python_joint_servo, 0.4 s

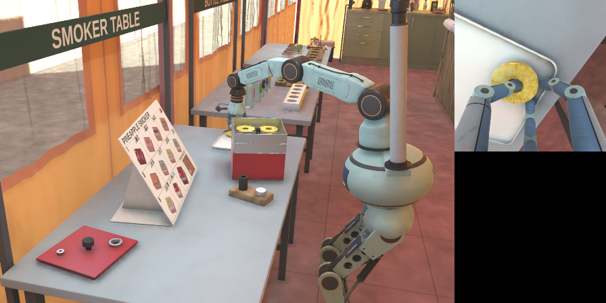R joints 30 67 40 4 65 65, 584 -351 21, 1 -1 -100, -11 -99 1, 36, tips 0 -26 147, 23 13 147, -23 13 147. Torso joints 270. Base. Camera 149 1821 785, 20 -91 -37, -97 -22 2
arm.servo_j([0.521, 1.176, 0.691, 0.078, 1.140, 1.136])
arm.gripper.move(0.036)
arm.move_thumb(0.000, -0.026, 0.147)
arm.move_index(0.023, 0.013, 0.147)
arm.move_middle(-0.023, 0.013, 0.147)
torso.move(0.270)
base.move(0.000, 0.000, 0.000)

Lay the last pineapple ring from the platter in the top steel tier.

arm.gripper.move(0.026)
arm.move_thumb(0.000, -0.022, 0.147)
arm.move_index(0.016, 0.009, 0.147)
arm.move_middle(-0.019, 0.011, 0.146)
